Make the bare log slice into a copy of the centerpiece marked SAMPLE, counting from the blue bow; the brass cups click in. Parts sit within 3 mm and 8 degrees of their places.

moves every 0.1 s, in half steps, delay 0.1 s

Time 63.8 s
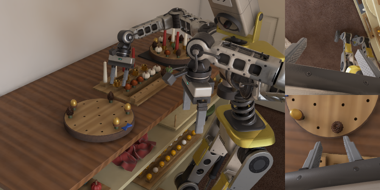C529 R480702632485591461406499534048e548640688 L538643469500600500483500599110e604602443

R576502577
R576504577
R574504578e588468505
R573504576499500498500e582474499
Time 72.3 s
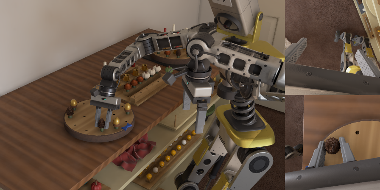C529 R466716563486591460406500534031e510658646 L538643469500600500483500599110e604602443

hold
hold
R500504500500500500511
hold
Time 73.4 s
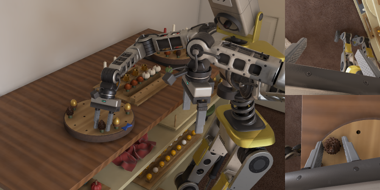C529 R466717563486591460406500534042e510659646 L538643469500600500483500599110e604602443

R503438505
R518428524
R537436546502500499512
R554460566
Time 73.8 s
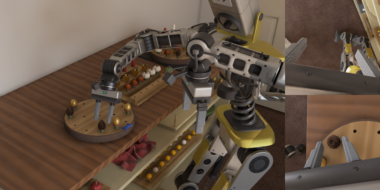C529 R467707565486591460406500534042e510654650 L538643469500600500483500599110e604602443

R566488580502500499500
R568502588503500498500
R566504589
R566504589
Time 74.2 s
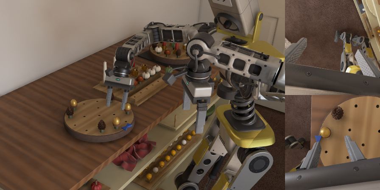C529 R480701582485591462406499535054e520650667 L538643469500600500483500599110e604602443

R566504591503500498500
R566504591
R565502590502498496500
R563502591
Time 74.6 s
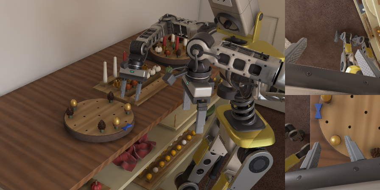C529 R494702602486592463406499535054e539645683 L538643469500600500483500599110e604602443

R560504593503500498500
R558504594
R558502594e611450513
R556502595503500498500
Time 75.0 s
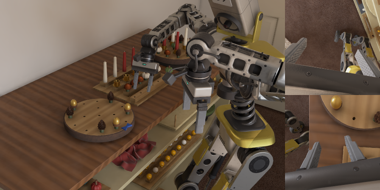C529 R507702623487593465406500535054e563634692 L538643469500600500483500599110e604602443

R552502595
R551502598
R549502599503500498500e581466481
R549502599e573478479
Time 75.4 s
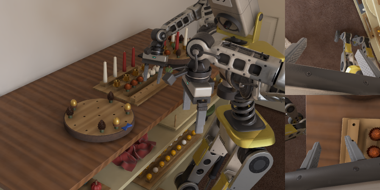C529 R519703644487593466406500535054e585623691 L538643469500600500483500599110e604602443

R549502599e563484478
R547502600503500498500e553490479
R545502599
R541502601
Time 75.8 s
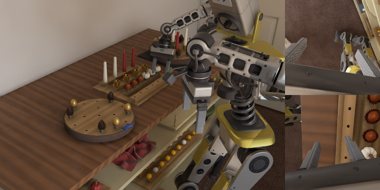C529 R529703666488594468406500535054e600619687 L538643469500600500483500599110e604602443

R542502603503498498500
R540502604
R537502598503500498500e511516499
R530502582e503512501
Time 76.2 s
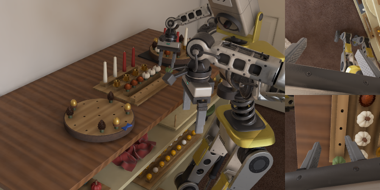C529 R538703689489595469406500535054e605619685 L538643469500600500483500599110e604602443

R523502561e499510503
R513500532e497502502
Re498500501
hold
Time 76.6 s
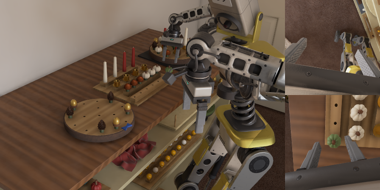C529 R543703702489595470406500535054e606622685 L538643470500600500483500599110e604602443

hold
R498518501
R498536501
R498546501
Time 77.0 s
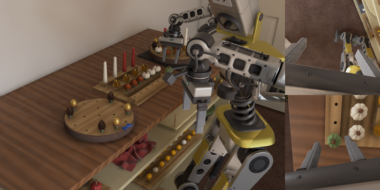C529 R543705702489595471406500535054e605622685 L538643469500600500483500599110e604602443

R500548500502500499500
R499544498
R500536500
R498524501
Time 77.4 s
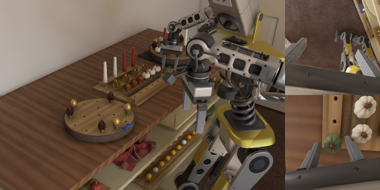C529 R543716702490595471406501535054e601626688 L538643469500600500483500599110e604602443

R500512500
hold
hold
R500500500500500500460
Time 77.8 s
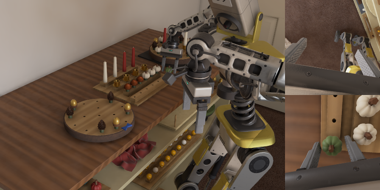C529 R543718702490595471406500535054e600626688 L538643469500600500483500599110e604602443

R500500500500500500460
R500500500500500500460
R500500500500500500490
R500500500500500500490
R500500500500500500490
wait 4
R499468498
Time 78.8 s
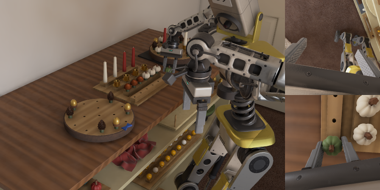C529 R543718702490595471406500535040e600626688 L538643469500600500483500599110e604602443

R496438493
R481432467e524480486
R464444437e511482491
R454468418e495480498
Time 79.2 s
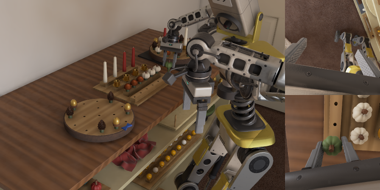C529 R540707697489595472406500535040e604621686 L538643469500600500483500599110e604602443

R450488409e482488505
R445498407e470500512
R442498406
R442498406
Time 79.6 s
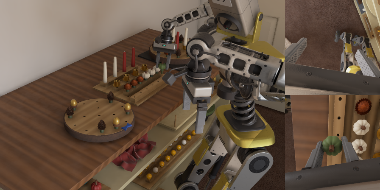C529 R530704680490595472406500535040e600620687 L538643469500600500483500599110e604602443

R440496407
R440496410
R438498411
R435498413
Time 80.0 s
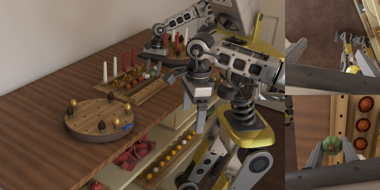C529 R518703659490595471406501535040e587622691 L538643469500600500483500599110e604602443

R435496413
R433496414
R431498415
R429498416
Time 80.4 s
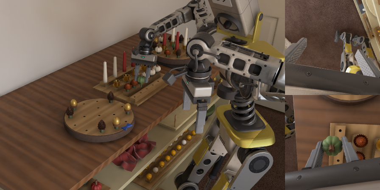C529 R501702637490595471406501535040e562634692 L538643469500600500483500599110e604602443

R429498419
R427498420
R425498421e404534456
R424500423e404526444
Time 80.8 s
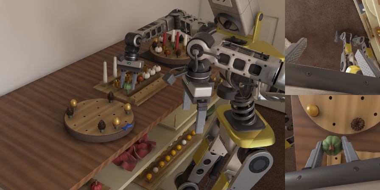C529 R488702621490595471406501535040e545643686 L538643469500600500483500599110e604602443

R423500424501498502500
R423504424
R425504428
R436504440
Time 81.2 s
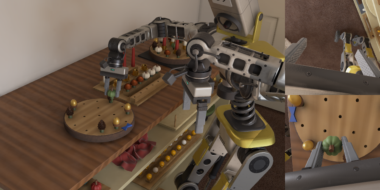C529 R471703604491595471406501534040e525648672 L538643469500600500483500599110e604602443

R452504456
R474502478
hold
hold
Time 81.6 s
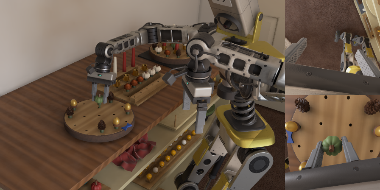C529 R460703593490595472406501534040e515651661 L538643469500600500483500599110e604602443

hold
R500518500
R500536500
R500540500
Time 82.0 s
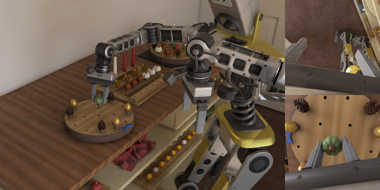C529 R460705593490595471406500534040e516651661 L538643469500600500483500599110e604602443

R498536501
R498528501
R500520500
R500518500
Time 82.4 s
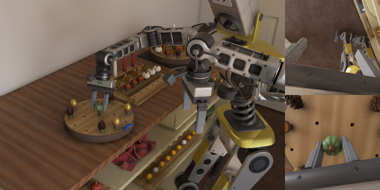C529 R460713594490595471406500534040e516654660 L538643469500600500483500599110e604602443

R500520500
R500518500
R500514500
R500508500
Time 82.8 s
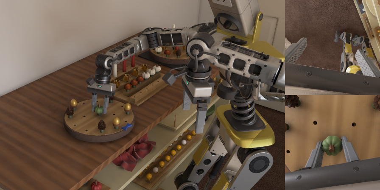C529 R460717593490595471406500534040e516656660 L538643469500600500483500599110e604602443

hold
hold
R501504502500500500511
hold
hold
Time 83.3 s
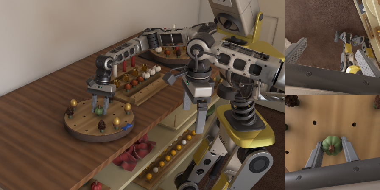C529 R460717594490595471406500534051e516656660 L538643469500600500483500599110e604602443

hold
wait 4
R499498498
hold
hold
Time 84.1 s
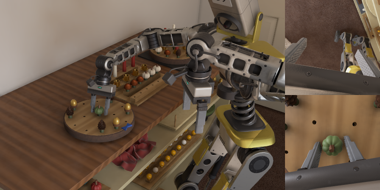C529 R460717594490595471406500534051e516656660 L538643469500600500483500599110e604602443

hold
R500474500
R502446503500502500500
R510432522498506501500
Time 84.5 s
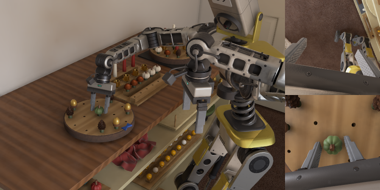C529 R460713593490595471406500534051e516655660 L538643469500600500483500599110e604602443

R522434543498512501500
R532458565497516502500
R538482579497520502500
R543496588497522502500
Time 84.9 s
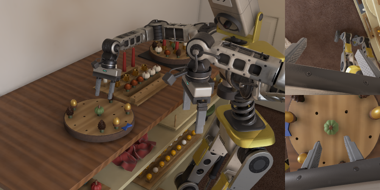C529 R467702607485594471411499545051e526649674 L538643469500600500483500599110e604602443

R543498588495522503500
R545500587495522503500
R545500587495524503500
R543500588497524502500
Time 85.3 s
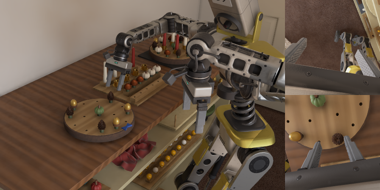C529 R475702624478593471419499558051e540644684 L538643469500600500483500599110e604602443

R542502586497522502500
R542506586495522503500
R541508585495522503500
R535508570497518502500
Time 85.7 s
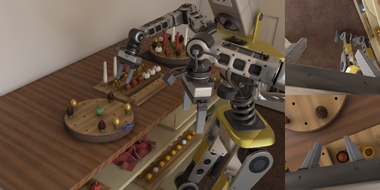C529 R484702644470591472431500572051e560635692 L538643469500600500483500599110e604602443

R526506550498512501500e540482502
R513504527500506500500
hold
hold
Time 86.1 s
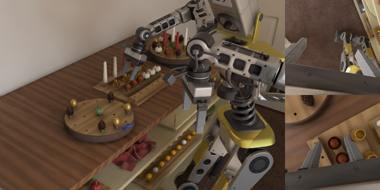C529 R489703653467591473437500577051e570630693 L538643469500600500483500599110e604602443

hold
R500518500
R501538502
R502548499
R502548499
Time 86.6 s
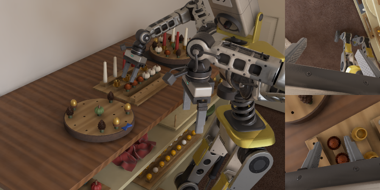C529 R489707653467591473436500577051e568631693 L538643469500600500483500599110e604602443

R500544500
R503538501
R501524502
R500512500
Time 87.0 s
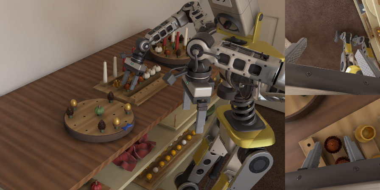C529 R489717653468591473436500577051e565633692 L538643469500600500483500599110e604602443

hold
hold
R500500500500500500460
R500500500500500500460
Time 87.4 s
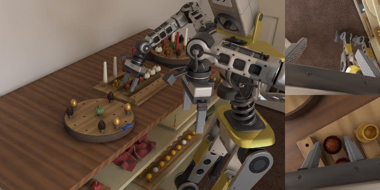C529 R489719653468591473436500577051e564633692 L538643469500600500483500599110e604602443

R500500500500500500460
hold
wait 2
R500468500
R497436499
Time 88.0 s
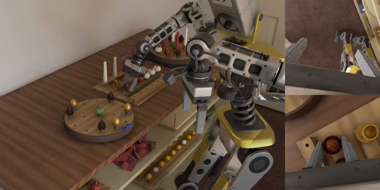C529 R489716653467591473436500577039e565632693 L538643470500600500483500599110e604602443

R491414496
R478412490
R449446471
R420486451
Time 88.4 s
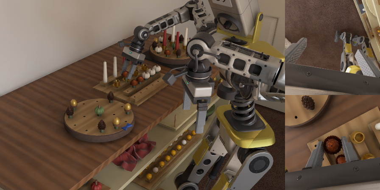C529 R483700650468591473436500577039e565632692 L538643469500600500483500599110e604602443

R406504440
R410506434e401546471
R417506427
R425506425
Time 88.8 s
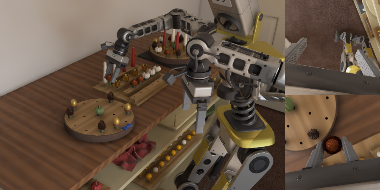C529 R466701637468591473436500577039e548641688 L538643469500600500483500599110e604602443

R443512436
R459514452
R481510474
R496504493
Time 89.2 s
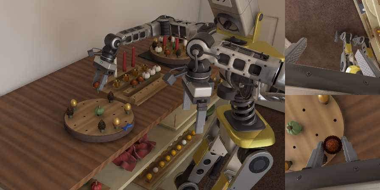C529 R455703624468591473436500577039e533647679 L538643469500600500483500599110e604602443

hold
hold
hold
hold
R500518500
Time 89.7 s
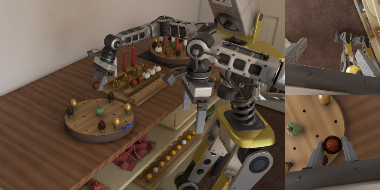C529 R455703624468591473436500577039e532647679 L538643469500600500483500599110e604602443

R497536499
R497542499500498500500
R500536500
R500528500
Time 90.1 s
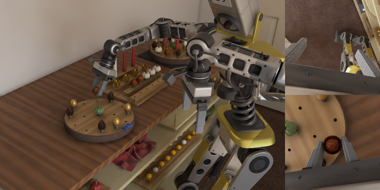C529 R454711624468591473436500577039e532649678 L538643469500600500483500599110e604602443

R500520500
R500518500
R500520500
R500518500
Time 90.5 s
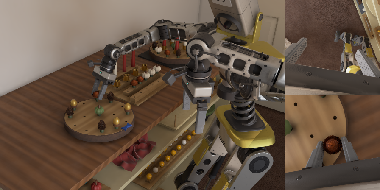C529 R454715624468591473436500577039e532651677 L538643469500600500483500599110e604602443

R500514500
hold
hold
hold
R500504500499500498511
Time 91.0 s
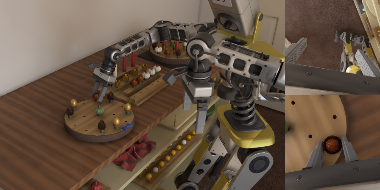C529 R454717624467591473436500577039e531652677 L538643469500600500483500599110e604602443

hold
hold
hold
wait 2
R501470502
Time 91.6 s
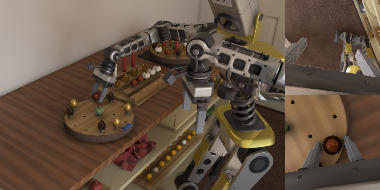C529 R454718624468591473436501577050e531652677 L538643469500600500483500599110e604602443

R504442502
R518428515
R535430533500500500503
R555454552
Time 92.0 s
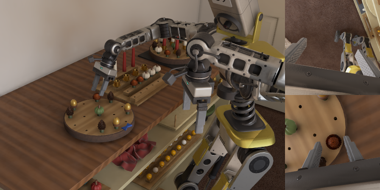C529 R456708625468591473436500577050e534648679 L538643469500600500483500599110e604602443

R571484563500500500500
R575500568
R576504569
R576506569
